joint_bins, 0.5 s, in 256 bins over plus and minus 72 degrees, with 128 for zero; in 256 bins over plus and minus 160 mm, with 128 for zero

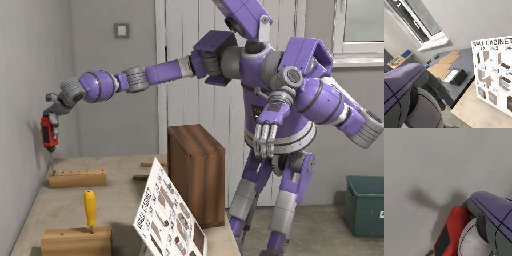R joints 88 53 -55 62 28 -93 110, 576 -565 207, 24 -10 -96, -26 -96 4, 33, tips -4 22 121, 21 65 124, 5 73 126, -15 67 122. L joints 61 59 -18 125 37 -91 48, 523 320 323, 25 7 -97, -93 -25 -26, 35, tips 15 -22 124, 21 -71 125, 4 -72 125, -13 -72 122. Torso joints 446. Base. Camera 1644 1007 791, -74 -61 -29, -64 77 -1

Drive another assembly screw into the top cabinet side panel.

127 127 128 126 128 130 128 48 128 128 128 128 128 128 128 128 128 128 128 128 129 128 128 128 128 128 128 93 128 128 128 128 128 128 128 128 128 128 128 128 128 128 128 128
